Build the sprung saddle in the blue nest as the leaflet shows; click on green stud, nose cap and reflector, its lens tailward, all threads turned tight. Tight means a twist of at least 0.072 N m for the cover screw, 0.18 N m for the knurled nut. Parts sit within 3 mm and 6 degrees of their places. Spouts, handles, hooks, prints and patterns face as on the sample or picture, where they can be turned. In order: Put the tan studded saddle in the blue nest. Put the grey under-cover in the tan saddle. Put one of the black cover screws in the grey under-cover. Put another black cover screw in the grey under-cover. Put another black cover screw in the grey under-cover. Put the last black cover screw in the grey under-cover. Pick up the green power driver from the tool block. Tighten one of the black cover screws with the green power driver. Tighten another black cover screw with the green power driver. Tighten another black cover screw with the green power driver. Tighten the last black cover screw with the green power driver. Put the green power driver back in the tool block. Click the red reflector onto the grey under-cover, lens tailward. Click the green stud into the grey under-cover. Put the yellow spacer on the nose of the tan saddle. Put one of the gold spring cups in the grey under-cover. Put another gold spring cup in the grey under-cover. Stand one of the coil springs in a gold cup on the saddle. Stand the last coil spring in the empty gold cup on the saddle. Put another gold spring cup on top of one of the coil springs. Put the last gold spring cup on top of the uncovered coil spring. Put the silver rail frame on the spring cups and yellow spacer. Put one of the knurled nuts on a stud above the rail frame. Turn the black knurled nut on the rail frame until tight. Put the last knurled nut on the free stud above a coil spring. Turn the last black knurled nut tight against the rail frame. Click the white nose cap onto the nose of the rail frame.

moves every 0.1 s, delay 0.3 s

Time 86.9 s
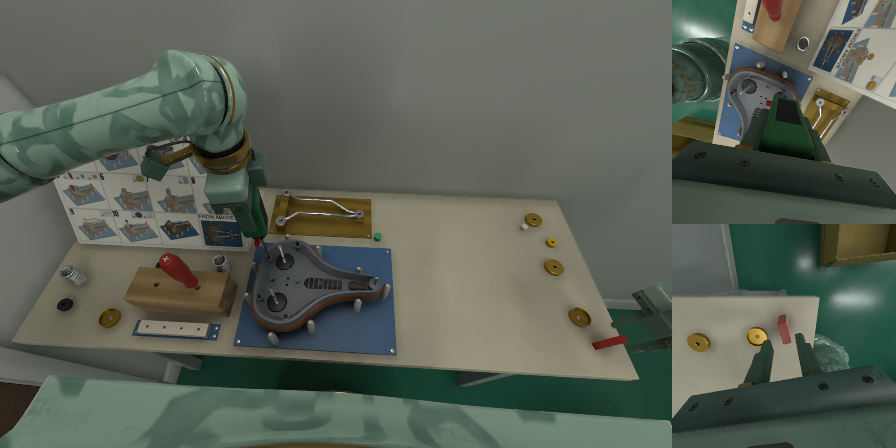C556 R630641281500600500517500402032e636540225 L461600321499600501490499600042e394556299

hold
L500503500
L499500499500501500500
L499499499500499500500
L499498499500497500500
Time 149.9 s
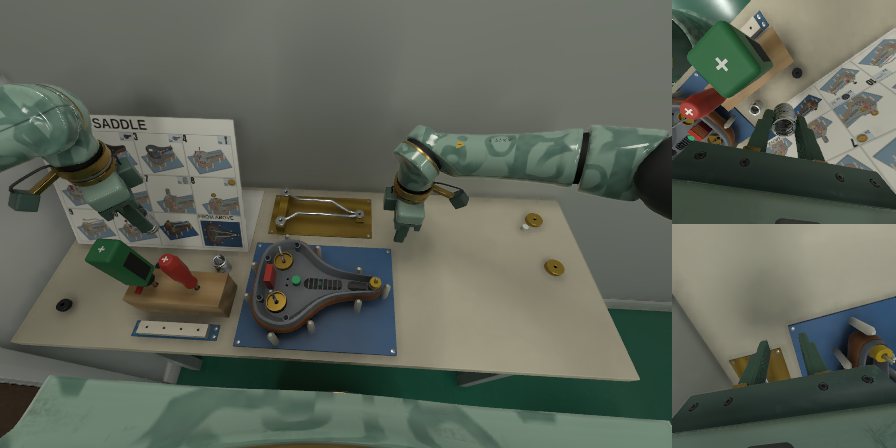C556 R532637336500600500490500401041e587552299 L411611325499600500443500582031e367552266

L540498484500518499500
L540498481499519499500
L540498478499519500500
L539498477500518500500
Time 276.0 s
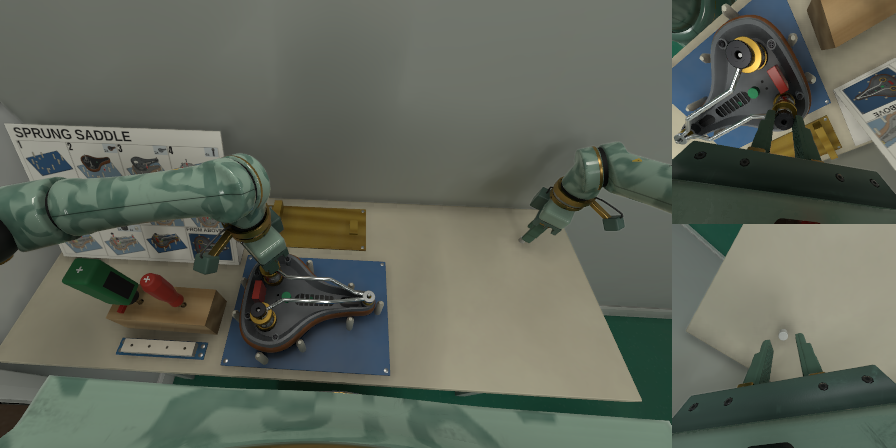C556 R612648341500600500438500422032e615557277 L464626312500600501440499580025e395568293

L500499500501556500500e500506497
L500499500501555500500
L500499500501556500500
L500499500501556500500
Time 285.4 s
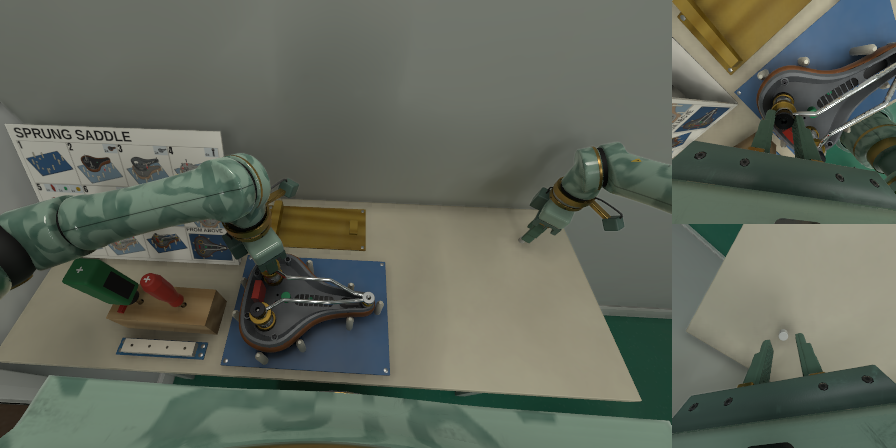C556 R612648341500600500438500422032e615557278 L464626312500600501557501418025e396575290

L499499500501531501500
L500500500500495500500
hold
hold
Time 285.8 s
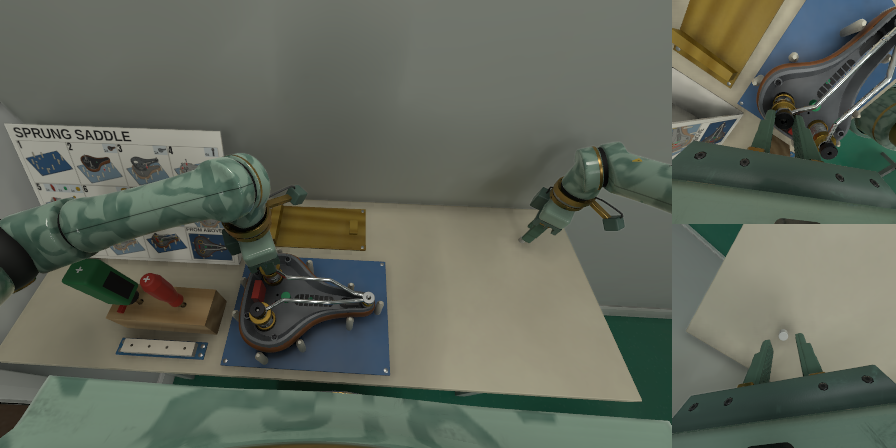C556 R612648341500600500438500422032e615557277 L464626312499600501532501405025e396576289

hold
hold
hold
Le497490505
Le495477512
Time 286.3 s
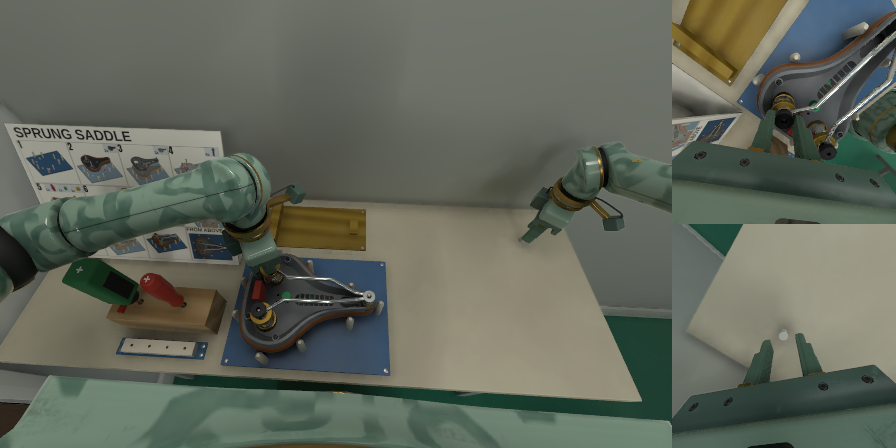C556 R612648341500600500438500422032e615557278 L464626312499600500541501409025e396576289

Le495471515
L500499499e497470515
Le499469514
L500500499e501469514
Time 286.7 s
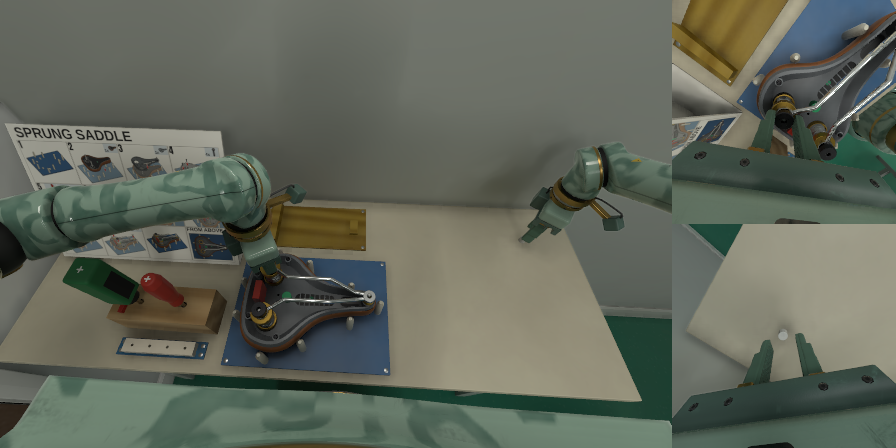C556 R612648341500600500438500422032e615557278 L465626312500600501541501409025e395571292

Le503468514
Le503475510
hold
hold
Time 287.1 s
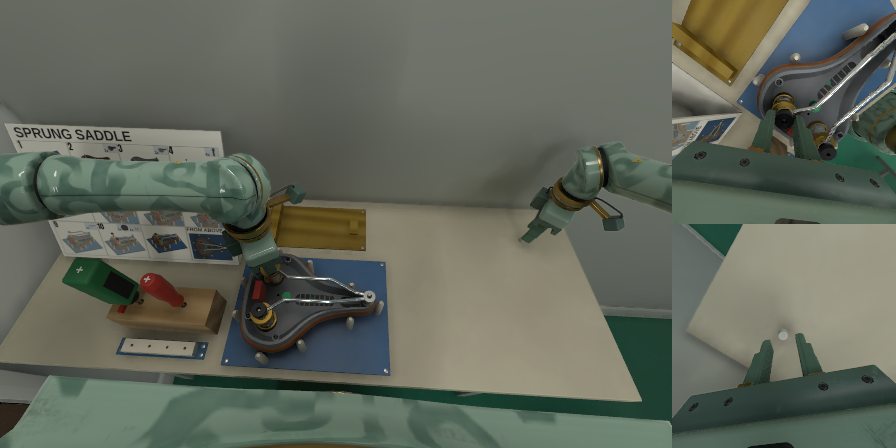C556 R612648341500600500438500422032e615557278 L464626312500600501541501409025e395558298

hold
L500500499500500500510
L500500499500500500509
hold
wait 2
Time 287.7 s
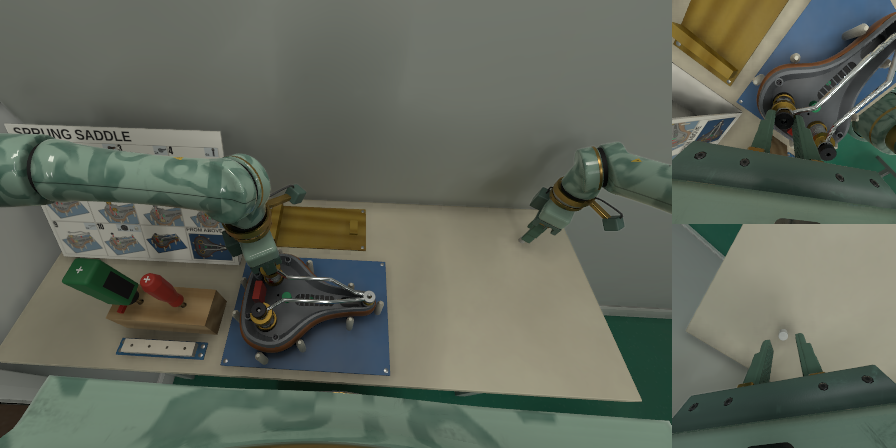C556 R612648341500600500438500422032e615557277 L464626312500600501541501409025e396552300

hold
hold
R500503500 L499494500
R500508500 L499487500
R500511501 L491481495500499500500
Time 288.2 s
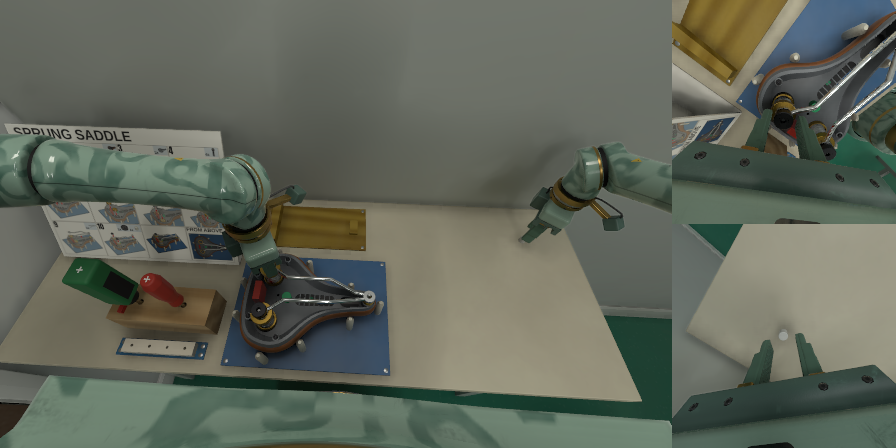C556 R612648341500600500438500422032e615557277 L464626312500600501541501409034e396552300

R500512500 L478479490
R499510500 L467480486500498500500
R499507500 L462485483
R500505500 L466490485499499500500
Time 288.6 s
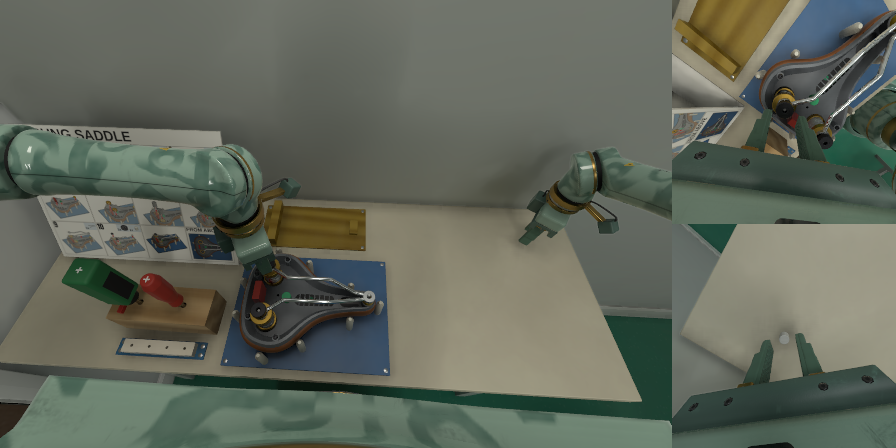C556 R612652341500600500438500422032e613559278 L461620310500600501542501409034e393549299

R501503500 L474496488499499501500
L484501493500499501500
R500501500500500500475 L492505496
L497506498
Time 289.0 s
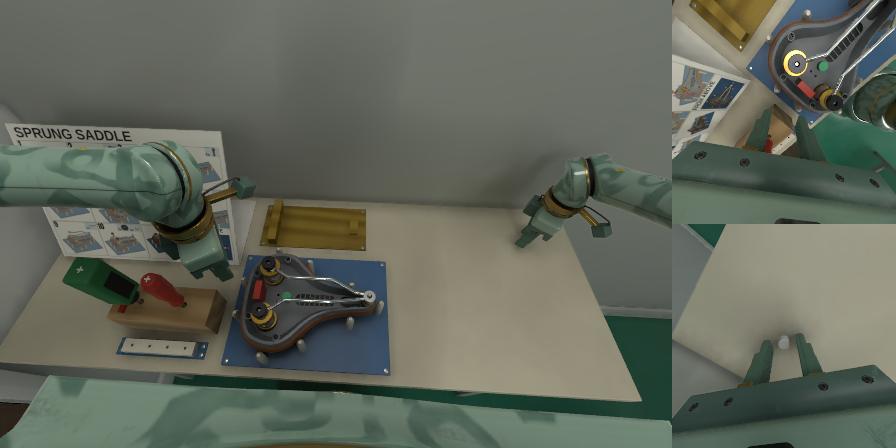C556 R612655341500600500438500422032e611561279 L447614304500600501544501410034e380544288

L499505500500499500500
hold
R500499499
L500500499
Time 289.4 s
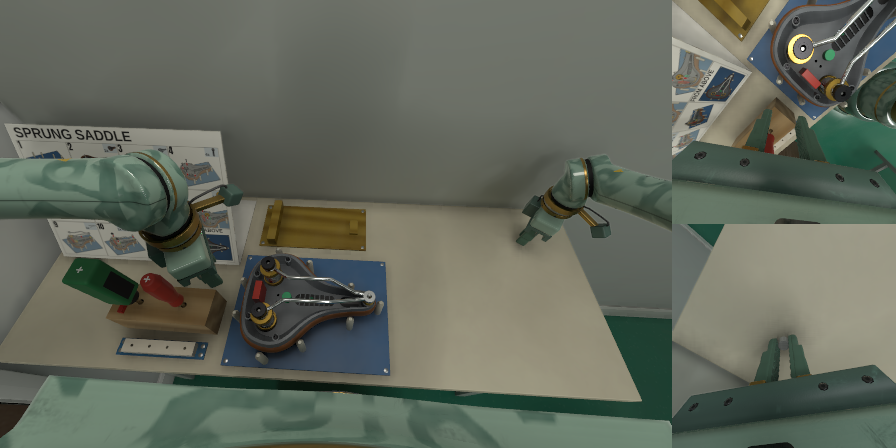C556 R612655341500600500438500422014e611562280 L444616303500600501544501410034e376545284

hold
R500494500
R499485499
R487480494
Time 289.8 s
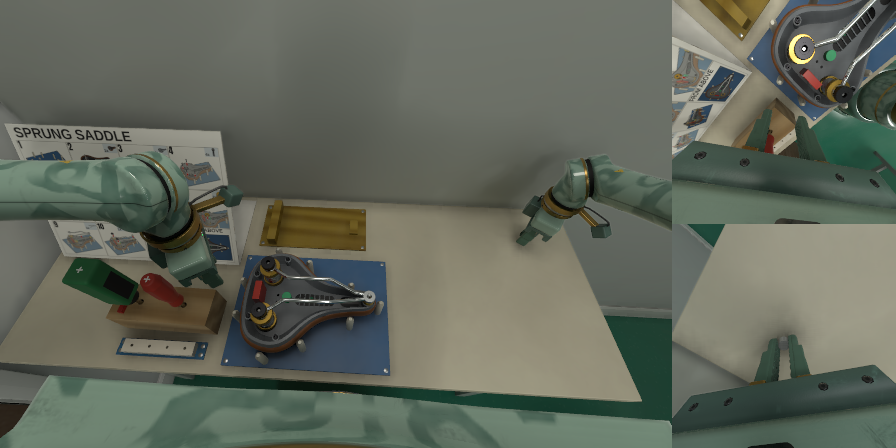C556 R612655341500600500438500422014e611562279 L444617303500600501545501411034e376545284

R470480486
R458482480
R454484478
R452486478499500500500
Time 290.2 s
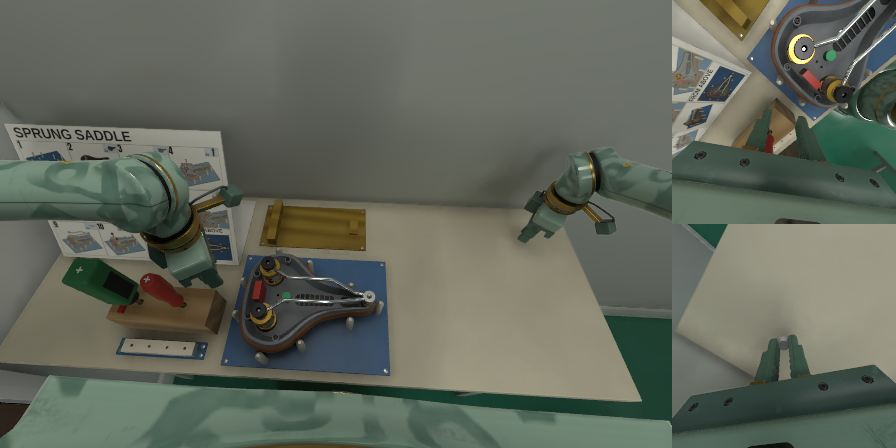C556 R608649339500600500438500422014e614558278 L444617303500600501545501411034e376545284

R451486478
R451486477
R452486478500500500500
R452486478
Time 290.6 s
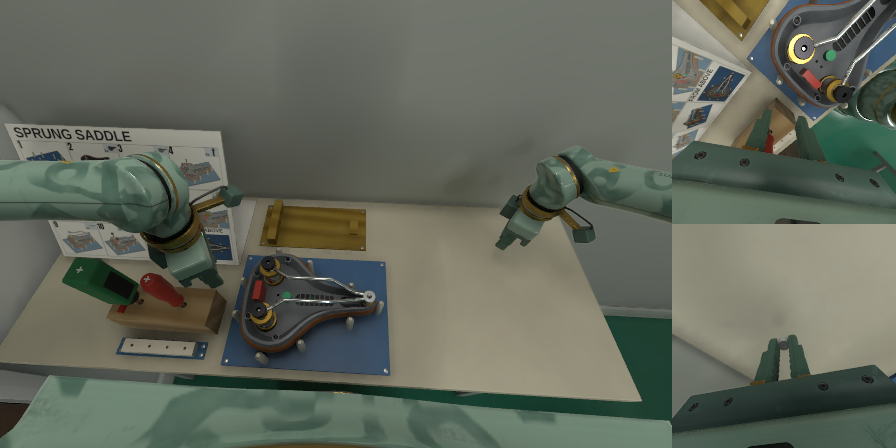C556 R588643330500600500438500422014e619553274 L444617303500600501545501411034e376545284

R453486478
R452486478
R452486478
R452486478
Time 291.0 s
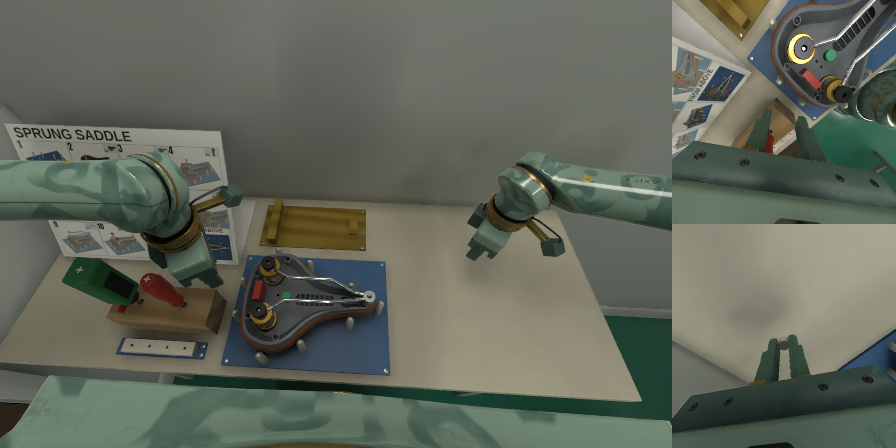C556 R567636321500600501437501422014e618551276 L444617303500600501545501411034e376545284

R452486478
R452486478499499500500
R452486479
R453486479
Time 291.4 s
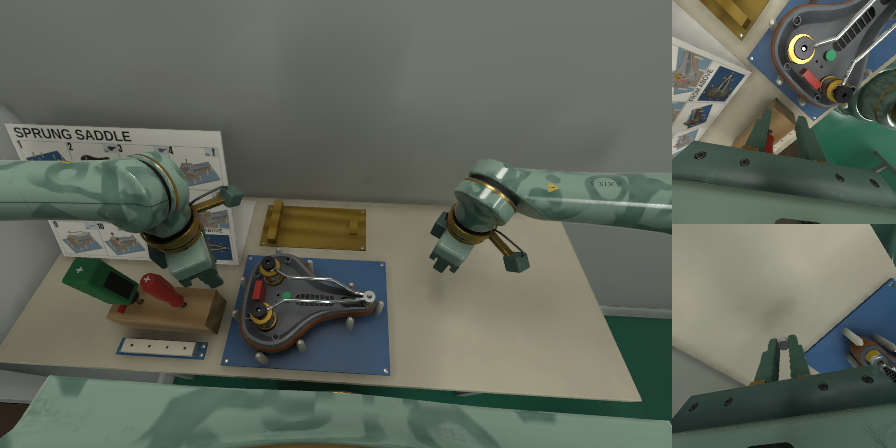C556 R546630312500600501437500422014e611552283 L444617303500600501545501411034e376545284

R454486479500500500500
R459489481
R467493485
R478499490
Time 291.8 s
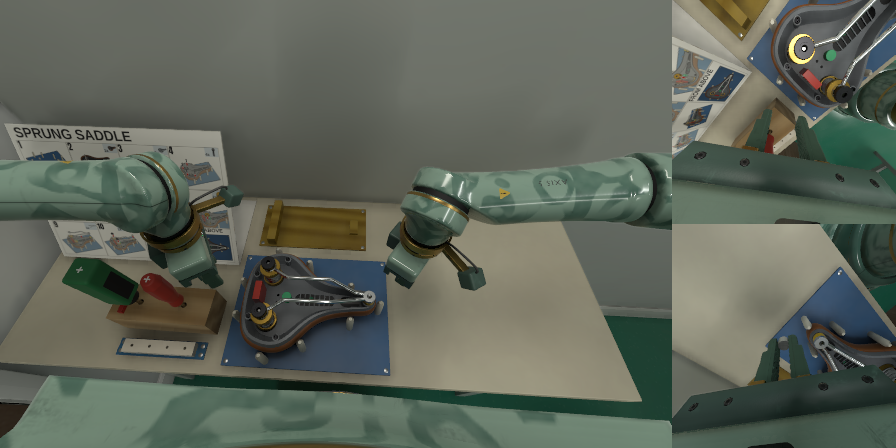C556 R526624303500600500438500422014e598553293 L444617303500600501545501411034e376545284

R489504494
R496506497500500500500
R499505499
R499503500
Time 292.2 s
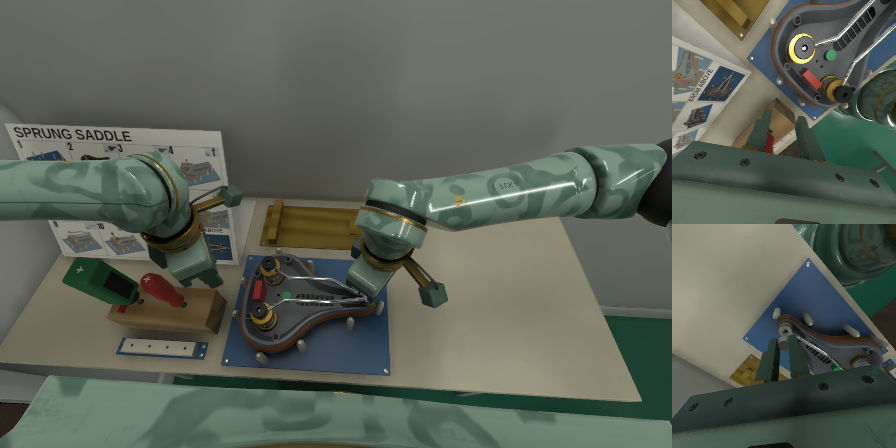C556 R513622297500600500438500422014e586554299 L444617303500600501545501411034e376545284

R500501500
hold
hold
hold
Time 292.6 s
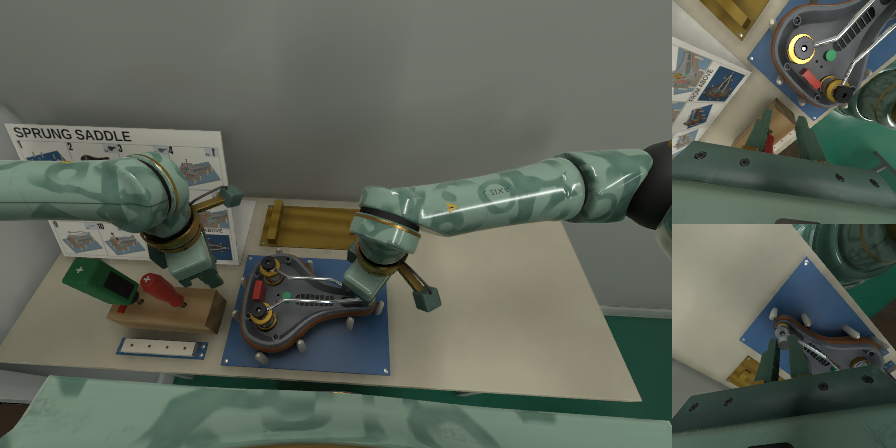C556 R512624297500600500438500422014e584556299 L444617303500600501545501411034e376545284

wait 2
R500503500
R500508501
R500510501
R499511501
R499510501
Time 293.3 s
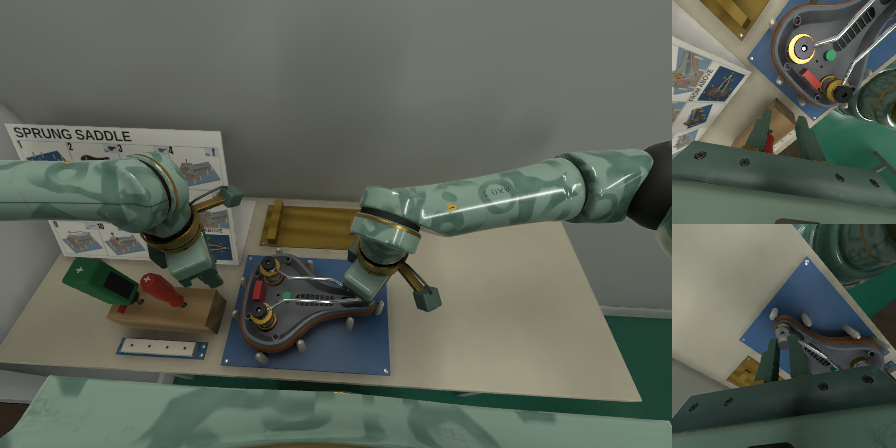C556 R513625297500600500438500422014e584556299 L444617303500600501545501411034e376545284

R500509500
R501508500
R500507500
R500507500
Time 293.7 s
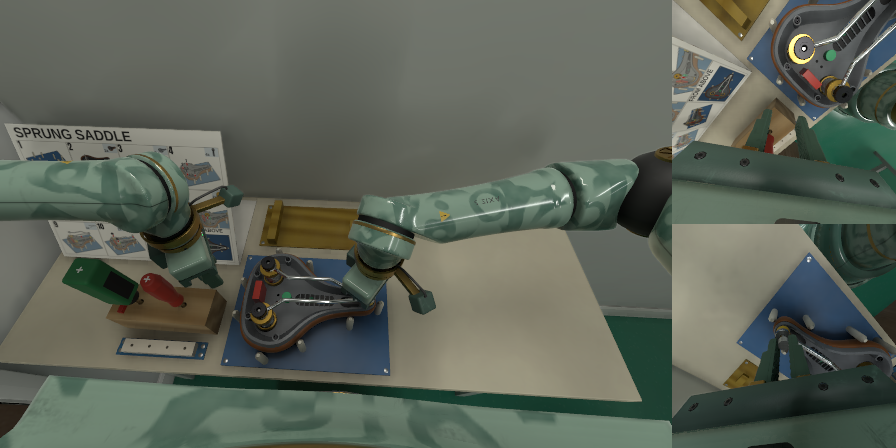C556 R512629297500600500438500422014e583559298 L444617303500600501545501411034e376545284

R500508500
R500510500
R500512500
hold
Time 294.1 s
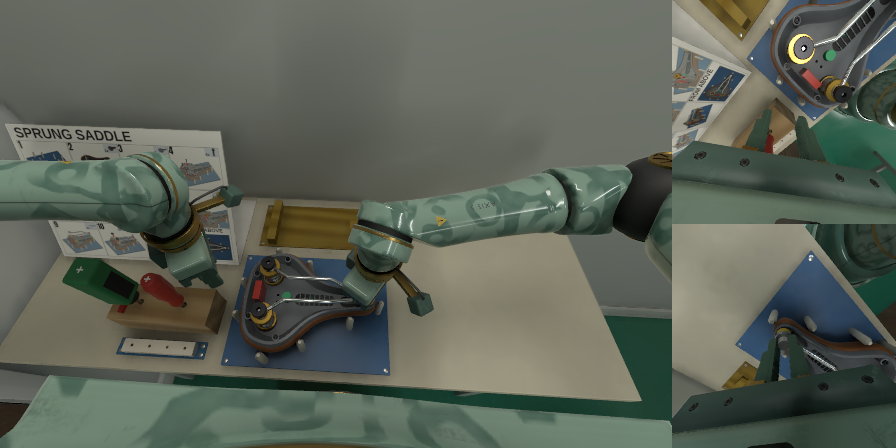C556 R512632298500600500438500422014e583560298 L444617303500600501545501411034e376545284

hold
R500506499
R500503499
R500501499
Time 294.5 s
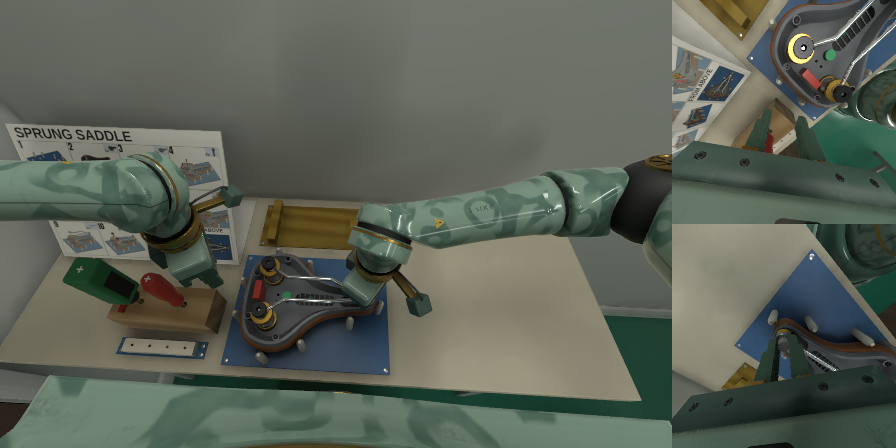C556 R512633298500600501438500422014e583561298 L444617303500600501545501411034e376545284

R500499499
hold
hold
R500498500500500500510
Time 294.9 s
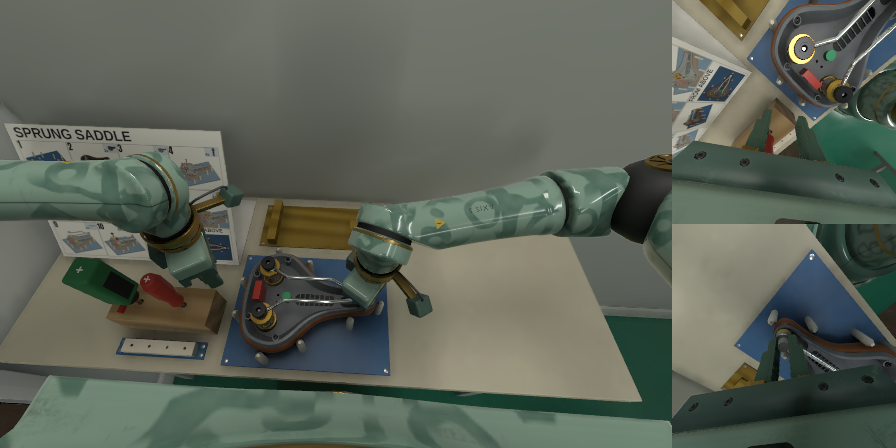C556 R512633297500600500438500422014e583561298 L444617303500600501545501411034e376545284

R500498500500500500508
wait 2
R500496499
R500489499
R502476499500500500540
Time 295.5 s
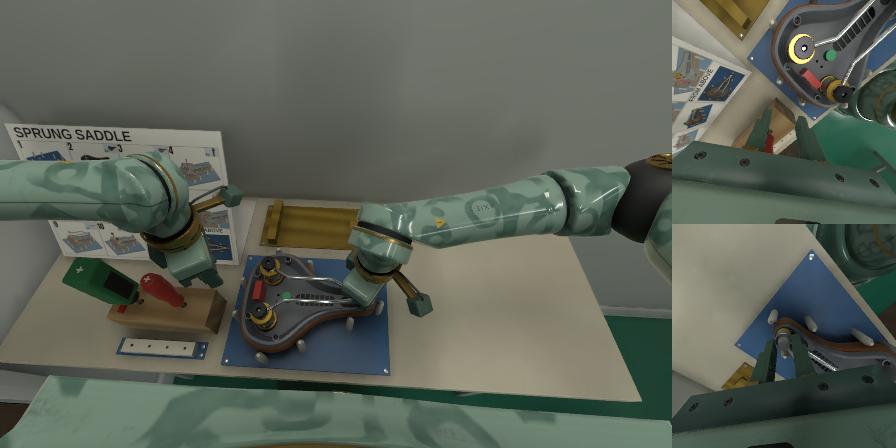C556 R512632298500600500438500422022e583561298 L444617303500600501545501411034e376545284

R504463498500500500540
R513459494500500500540
R527464488500500500529
R537471484
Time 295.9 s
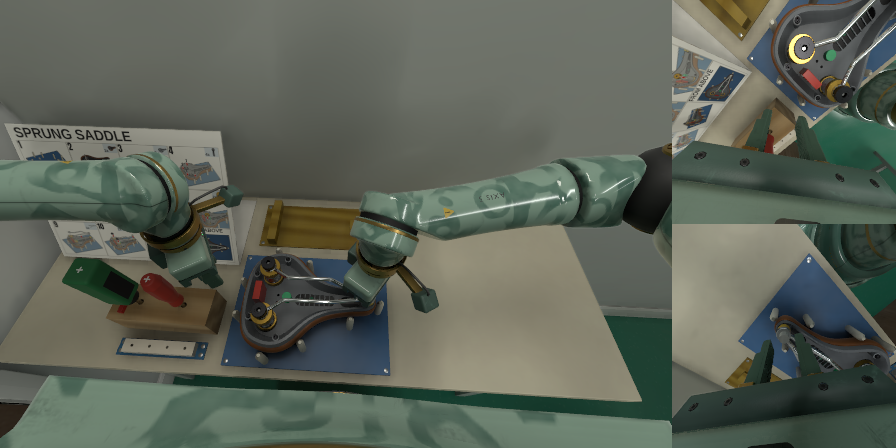C556 R513625297500600501438500422046e584557299 L444617303500600501545501411034e376545284

R541476483
R536481485
R525487489
R514493494499500499500
